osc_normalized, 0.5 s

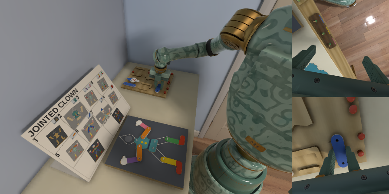R 158 -529 33, 0 0 -100, -59 81 0, 25. L 412 119 178, 0 0 -100, 0 100 0, 110. Base. Camera 596 7 603, -39 -61 -69, -85 53 1

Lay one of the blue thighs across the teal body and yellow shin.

[0.058, 0.084, 0.172, -0.005, -0.001, 0.065, 0.58, 0.000, 0.000, 0.000, 0.000, 0.000, 0.000, -1.00, 0.000, 0.000, 0.000]
